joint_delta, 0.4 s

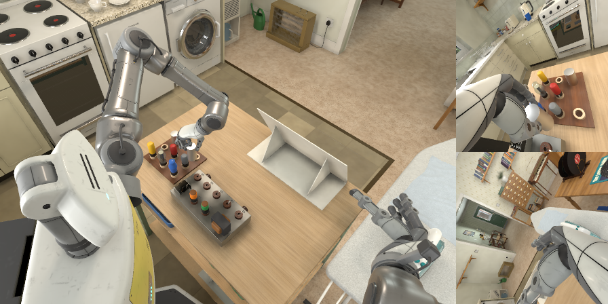R joints 59 44 -12 105 -105 70 -69, 617 -39 604, 5 99 -10, 89 -9 -44, 104, tips 9 -10 133, 25 112 135, 7 113 135, -11 113 131. L joints 69 101 -103 112 -89 89 0, 293 535 186, 0 0 -100, 92 -40 0, 29, tips 15 -29 133, 26 -74 135, 7 -74 135, -11 -47 60. Torso joints 811. Camera 250 -283 1116, 15 63 -76, 98 -22 1

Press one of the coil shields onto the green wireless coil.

R501500500500500501501500 L539412520596556529681485t503461483i497520493m499521491r500500500 T499
